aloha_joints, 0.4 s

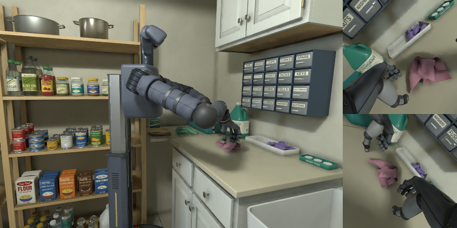R joints 65 28 -82 106 45 -62 39, 508 15 992, 0 0 -100, 75 66 0, 39, tips 15 20 124, 21 74 125, 4 74 125, -13 75 122, -28 77 109. L joints 76 53 -96 125 35 -86 100, 484 215 1000, 0 0 -100, -93 -37 0, 53, tips 15 -13 124, 21 -81 125, 4 -81 125, -13 -81 121, -28 -83 109. Torso joints 806. Base. Camera 288 -1078 1286, -9 99 -13, 100 10 1
[1.319, 0.931, -1.680, 2.182, 0.617, -1.495, 1.746, 0.55, 0.015, -0.013, 0.124, 0.021, -0.081, 0.125, 0.004, -0.081, 0.125, -0.013, -0.081, 0.121, -0.028, -0.083, 0.109, 1.139, 0.486, -1.429, 1.842, 0.792, -1.084, 0.689, 0.41, 0.015, 0.020, 0.124, 0.021, 0.074, 0.125, 0.004, 0.074, 0.125, -0.013, 0.075, 0.122, -0.028, 0.077, 0.109, 0.806, 0.000, 0.000, 0.000]

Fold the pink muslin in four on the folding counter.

[1.288, 0.841, -1.669, 2.128, 0.635, -1.645, 1.943, 0.55, 0.015, -0.013, 0.124, 0.021, -0.081, 0.125, 0.004, -0.081, 0.125, -0.012, -0.081, 0.121, -0.028, -0.083, 0.109, 1.137, 0.486, -1.430, 1.841, 0.790, -1.081, 0.688, 0.41, 0.015, 0.021, 0.124, 0.021, 0.074, 0.125, 0.004, 0.074, 0.125, -0.013, 0.075, 0.122, -0.028, 0.077, 0.109, 0.808, 0.000, 0.000, 0.000]
